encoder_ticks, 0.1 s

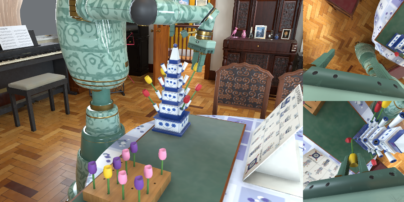R joints 90 35 -91 85 130 -112 45, 493 -197 335, -13 1 -99, -64 76 9, 24. L joints 98 76 -83 125 -125 123 -172, 346 340 422, 0 0 -100, 1 -100 0, 110. Torso joints 441. Base. Camera 469 -1248 568, -14 93 -34, 99 16 1
3074,2452,1013,3012,3531,779,2565,24,3158,2916,1105,3475,629,3443,89,110,441,0,0,2048

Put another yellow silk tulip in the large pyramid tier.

3076,2334,1007,2899,3569,762,2563,19,3158,2917,1106,3475,630,3442,89,110,441,0,0,2048
